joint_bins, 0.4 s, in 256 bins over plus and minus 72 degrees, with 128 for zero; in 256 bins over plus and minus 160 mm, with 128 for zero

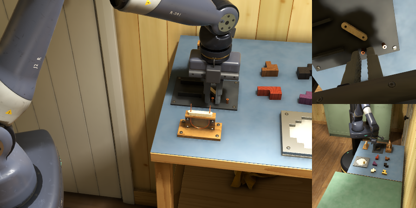R joints -13 42 75 0 62 125, 555 119 24, 0 1 -100, 93 -36 0, 13. Torso joints 444. Camera 288 -669 716, 12 75 -65, 98 -19 -4

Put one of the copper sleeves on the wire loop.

128 128 128 128 127 128 0 128
